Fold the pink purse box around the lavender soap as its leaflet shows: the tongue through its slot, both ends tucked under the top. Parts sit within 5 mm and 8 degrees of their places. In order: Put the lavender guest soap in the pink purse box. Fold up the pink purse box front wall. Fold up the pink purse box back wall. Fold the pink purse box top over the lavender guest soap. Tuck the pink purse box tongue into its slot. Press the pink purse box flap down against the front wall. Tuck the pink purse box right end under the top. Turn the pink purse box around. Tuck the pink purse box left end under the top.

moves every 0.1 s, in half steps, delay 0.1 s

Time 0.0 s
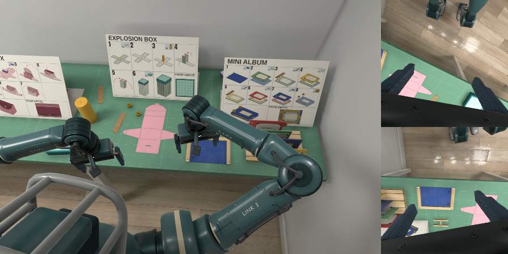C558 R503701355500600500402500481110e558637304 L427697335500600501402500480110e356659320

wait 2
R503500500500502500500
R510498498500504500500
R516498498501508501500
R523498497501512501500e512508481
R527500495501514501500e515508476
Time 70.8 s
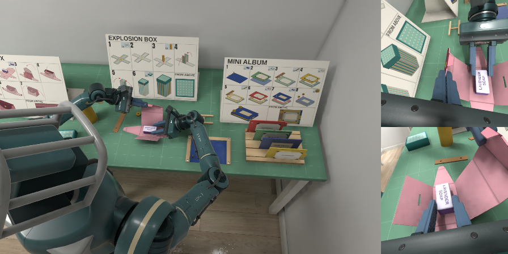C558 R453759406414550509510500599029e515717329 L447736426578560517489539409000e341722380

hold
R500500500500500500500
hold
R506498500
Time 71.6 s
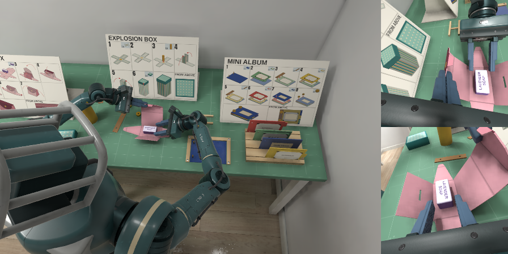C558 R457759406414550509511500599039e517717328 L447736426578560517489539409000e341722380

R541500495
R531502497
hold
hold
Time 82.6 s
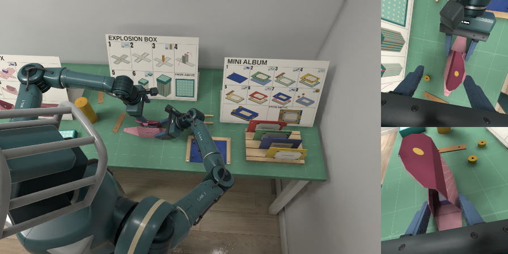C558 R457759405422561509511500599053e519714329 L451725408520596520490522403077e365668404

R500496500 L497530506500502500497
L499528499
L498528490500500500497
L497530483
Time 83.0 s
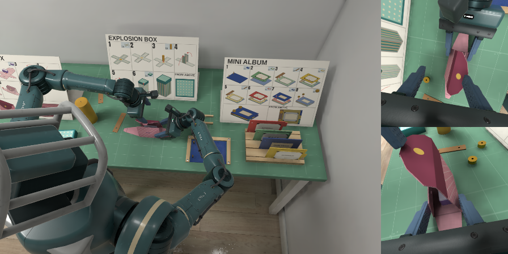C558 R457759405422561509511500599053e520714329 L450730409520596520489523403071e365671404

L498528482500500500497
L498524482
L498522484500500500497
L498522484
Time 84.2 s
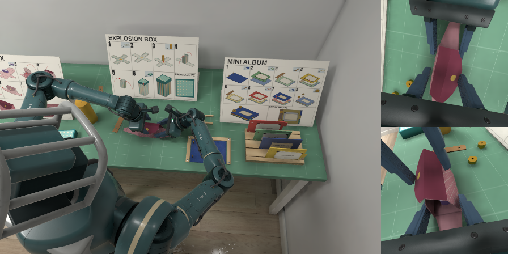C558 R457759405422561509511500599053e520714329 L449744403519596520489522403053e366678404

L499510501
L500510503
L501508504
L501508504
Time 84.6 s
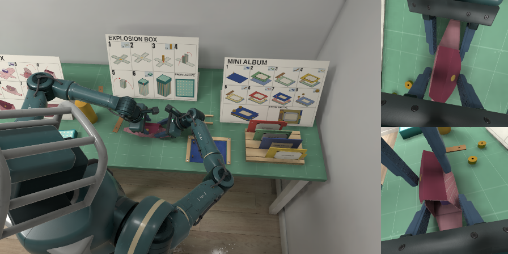C558 R457759405422561509511500599053e520714329 L449746403519596520489522403050e366679404

L500506503501500499497
L500504503
hold
L500502500
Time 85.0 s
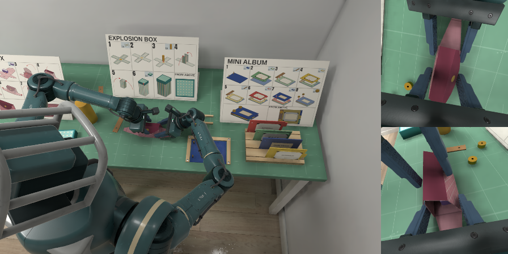C558 R457759405422561509511500599053e520714329 L449748404520596520489523403047e366680404

hold
L500500500
hold
hold
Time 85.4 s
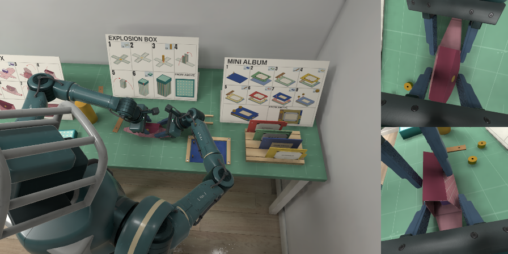C558 R457759405422561509511500599053e520714329 L449748404520596520489523403047e366680404

hold
hold
hold
hold
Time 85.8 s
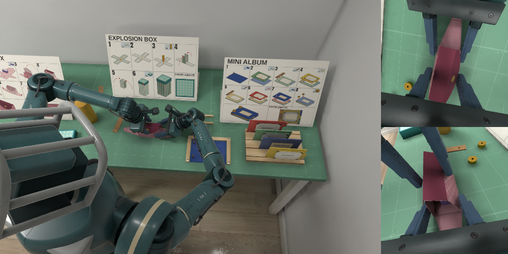C558 R457759405422561509511500599053e520714329 L449748404520596520489523403047e366680404

L501502501
L500506503
L500508500
L500510500
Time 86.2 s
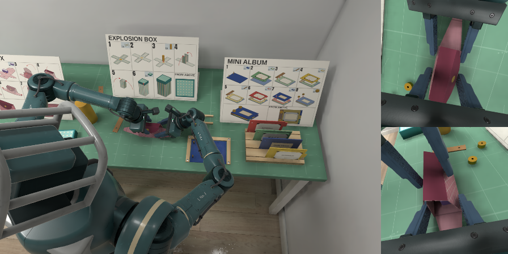C558 R457759405422561509511500599053e520714329 L449748404520596520489523403047e366680404

L500510500
L499508501
hold
hold
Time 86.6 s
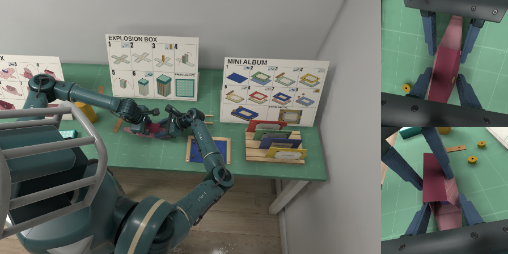C558 R457759405422561509511500599053e520714328 L449750404520596520489523403047e366681404

hold
L501502499500500500497
L500504497
L500506497500500500497
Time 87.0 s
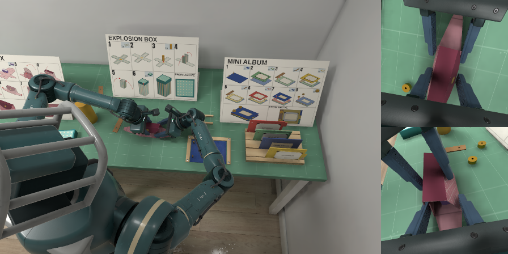C558 R457759405422561509511500599053e520714329 L449750404520596520489523403044e366681404

L500508497500500500497
L500506497500500500497
L500504500
hold
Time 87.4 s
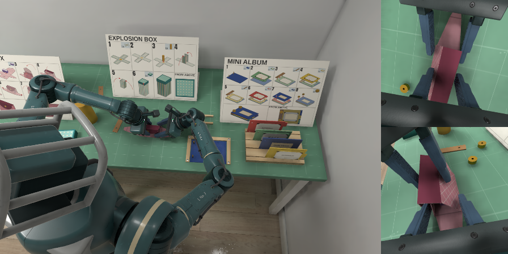C558 R457759405422561509511500599053e520714329 L449751403520596520489523403040e366682404

hold
hold
L500496503500502500537
L499492504
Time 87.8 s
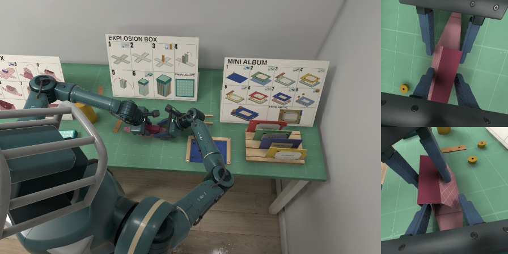C558 R457759405422561509511500599053e520714329 L449752404520596520489523403040e366682404

L499486504
L500480500e499482501
L500470494
L500462489
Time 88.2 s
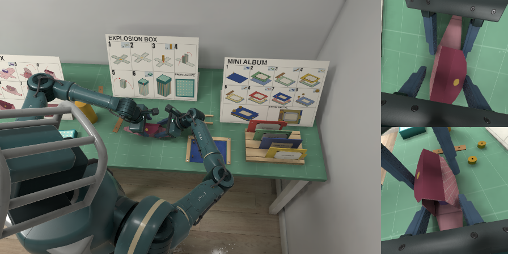C558 R457759405422561509511500599053e520714329 L449748404520596520489523403072e366680404

L500452492
L500446494
L500446503
L502454510
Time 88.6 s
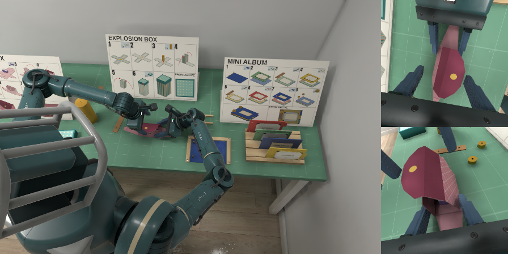C558 R457759405422561509511500599053e520714329 L449738402520596520488523403077e365675404

L503468523
L503480531
L502492524
hold
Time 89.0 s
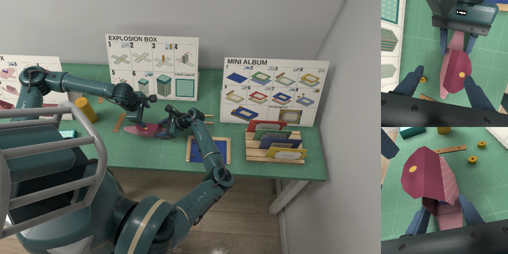C558 R457759405422561509511500599053e520714329 L449731407520596520488523403077e364672404

hold
hold
L500504500496500501479
R499500501 L500508500493500502500
R500500503500502500500 L500510503492500500500
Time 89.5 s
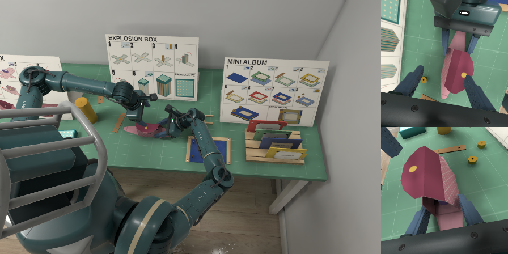C558 R457759405422561509511500599053e520714329 L449731407520596519488522403077e365672404

R500500503500504500500 L500512503490502502500
L500510503490502502500
R499500501500502500500 L501510501490500502500
L501512501489500500500
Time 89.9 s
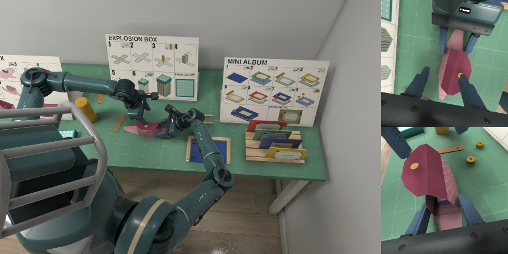C558 R457759406422561510513500599053e520714328 L450734408519597512487515402056e365674404

R500500500 L501512501489502500500
L500510503490502502500
L500508503493500502500
hold
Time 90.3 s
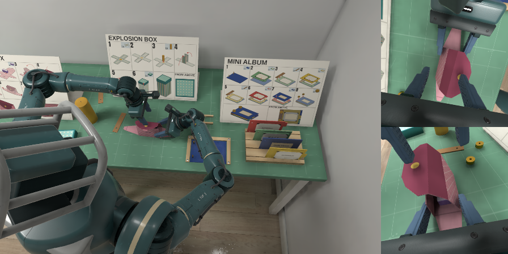C558 R457759406422561511513500599053e520714328 L450736409518598504486507401056e365675404

hold
hold
L494504497500502500497
L491510495
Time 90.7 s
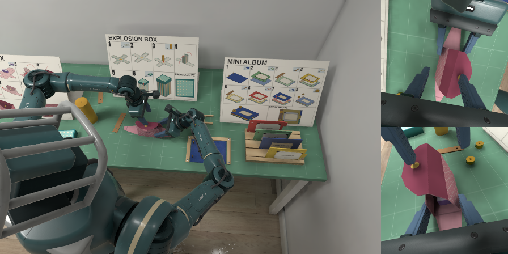C558 R457759406422561511514500599053e520714328 L450736409518598503487505401056e366676404

L490514496500502500497
L491514495
L493514493500500500497
L494514492
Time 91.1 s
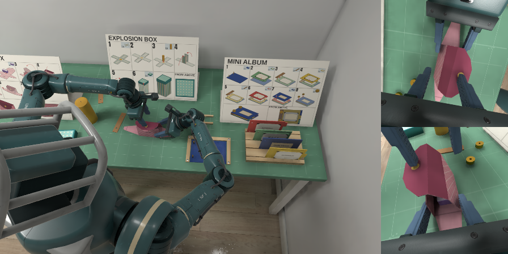C558 R457759406422561511514500599053e520714328 L448739408518598503485505401050e364677404

L497514492500500500497
L497514492
L498516493500500500497
L500516494
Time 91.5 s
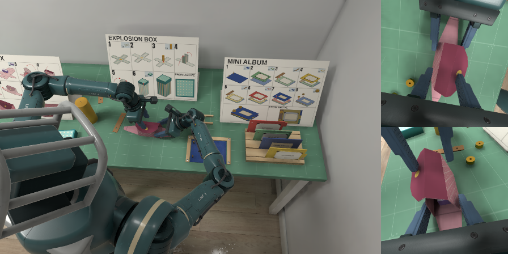C558 R457759406422561511513500599053e520714328 L447742406518598503485505401044e363678404

L500514497
L500512500
L499512501
L499510501
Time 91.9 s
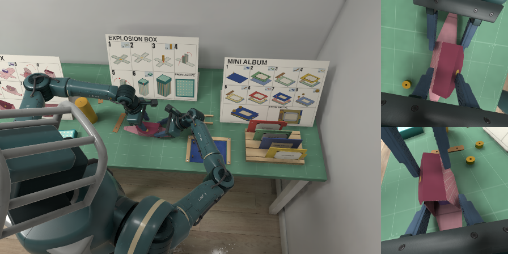C558 R457759406422561511514500599053e520714328 L447745405518598503485505401041e363680404

L501506501500500500497
L501502501
hold
hold
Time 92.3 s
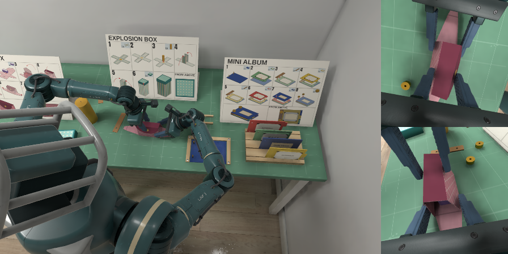C558 R457759406422561511514500599053e520714328 L447746405518598502485505401038e363681404

hold
hold
L499498499516500498500e499486501
L499496499531500497500
L499494496538502495500
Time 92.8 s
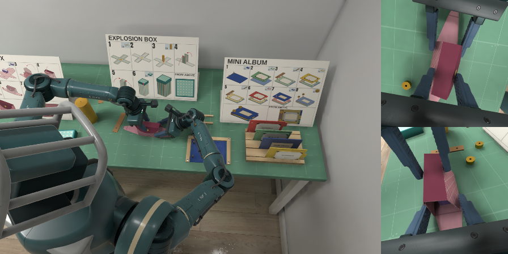C558 R457759406422561511514500599053e520714328 L447746405518598507486509401038e363679404

L499496496537502494500
L500500494535500495500
L498502493535500495500
L500504492531500494500
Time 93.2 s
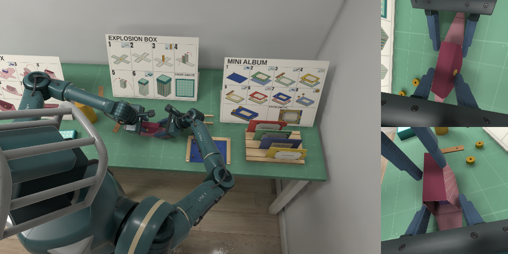C558 R457759406422561511514500599053e520714328 L446746404522592533486536408038e364678404

L500506492527500495500
L498508493523500497500
L500506494518500498500
L500504497513500498500
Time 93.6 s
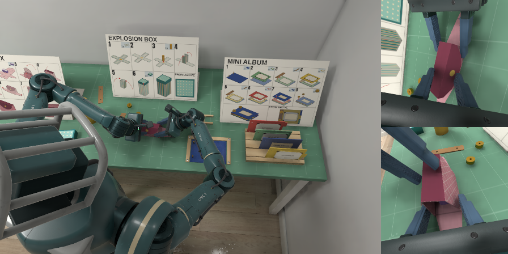C558 R457759406422561511513500599053e520714328 L446747402525582551487555417038e367681404

L500502497507500498500
hold
L500502500
hold
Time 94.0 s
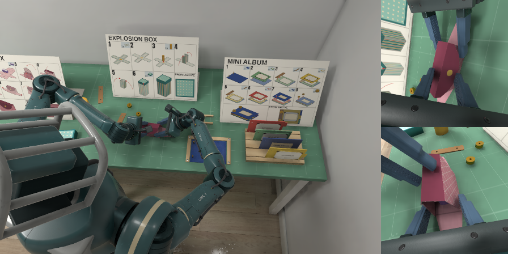C558 R457759406422561511514500599053e520714328 L446747402526579556488560421038e368682404

hold
hold
L500502500
L500504500
